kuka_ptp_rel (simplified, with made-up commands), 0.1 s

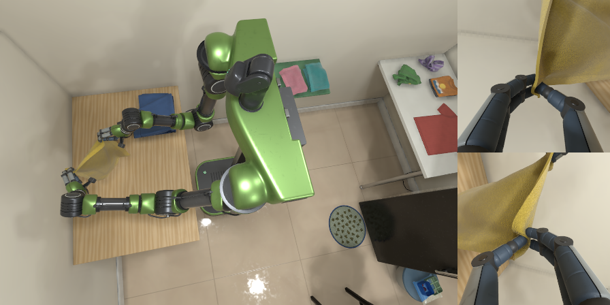R joints -6 4 121 -2 -96 4, 634 -174 412, 94 3 -34, 34 1 94, 0, tips 0 -19 142, 12 -5 144, -12 -3 145. L joints -8 39 71 25 -92 -52, 758 -26 429, 40 -85 -34, -15 31 -94, 0, tips 0 9 144, 12 -2 146, -12 -3 146. Torso joints 818. Base. Camera 205 300 1524, -13 -27 -95, -98 18 9

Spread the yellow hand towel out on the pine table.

; hold
